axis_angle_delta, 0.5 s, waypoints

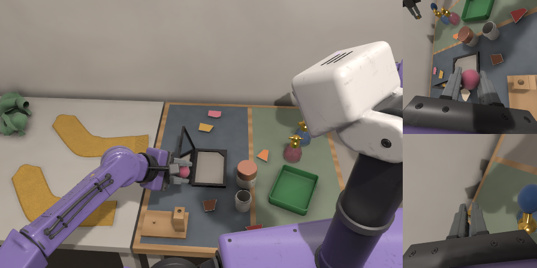R 712 -221 150, 71 -14 -69, -68 -37 -63, 11. L 445 191 148, 37 -67 -64, -65 31 -70, 33. Base. Camera -184 234 876, 72 -10 -69, -16 -99 -1

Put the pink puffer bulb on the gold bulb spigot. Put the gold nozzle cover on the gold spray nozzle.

right position: -11.9 0.0 -0.2; rotation: 1.00 -0.03 0.03 37.8; gripper: 0.0
left position: 4.6 -8.7 2.6; rotation: 0.31 -0.70 -0.64 62.0; gripper: 0.1
base: 0.0 0.0 0.0
